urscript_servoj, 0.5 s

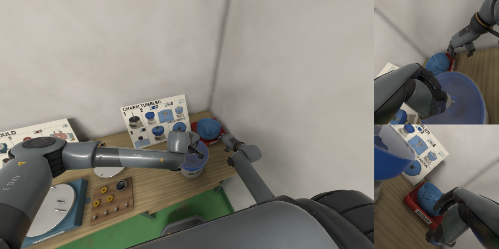R joints -25 20 -5 115 14 -35 -4, 468 -335 117, 30 -8 -95, 94 17 29, 46, tips 17 15 123, 26 78 124, 6 78 124, -13 40 67. L joints 68 32 -93 114 27 -60 75, 436 -127 217, -1 1 -100, -77 64 1, 26, tips 18 -25 123, 25 -67 124, 6 -68 124, -13 -40 61. Torso joints 819. Base. Head -14 49. Camera 125 -19 771, 64 -16 -75, -25 -97 0
servoj([-0.4294, 0.3532, -0.0832, 2.0125, 0.2384, -0.6096, -0.0687]) # right
rq_move(132) # right
set_thumb([0.017, 0.015, 0.123]) # right
set_index([0.026, 0.078, 0.124]) # right
set_middle([0.006, 0.078, 0.124]) # right
set_ring([-0.013, 0.040, 0.067]) # right
servoj([1.1808, 0.5538, -1.6200, 1.9954, 0.4761, -1.0507, 1.3118]) # left
rq_move(186) # left
set_thumb([0.018, -0.025, 0.123]) # left
set_index([0.025, -0.067, 0.124]) # left
set_middle([0.006, -0.068, 0.124]) # left
set_ring([-0.013, -0.040, 0.061]) # left
set_torso([0.819])
set_base([0.000, 0.000, 0.0000])
set_head([-0.2507, 0.8484])

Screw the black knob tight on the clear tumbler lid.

servoj([-0.4272, 0.3534, -0.0827, 2.0124, 0.2385, -0.6124, -0.0682]) # right
set_index([0.027, 0.078, 0.124]) # right
set_middle([0.006, 0.077, 0.124]) # right
set_ring([-0.013, 0.040, 0.066]) # right
servoj([1.5295, 0.6116, -1.8338, 1.9133, 1.1615, -0.4013, 0.3802]) # left
rq_move(225) # left
set_thumb([0.017, -0.037, 0.120]) # left
set_index([0.024, -0.062, 0.123]) # left
set_middle([0.006, -0.063, 0.123]) # left
set_ring([-0.013, -0.041, 0.058]) # left
set_base([0.000, 0.000, -0.0001])
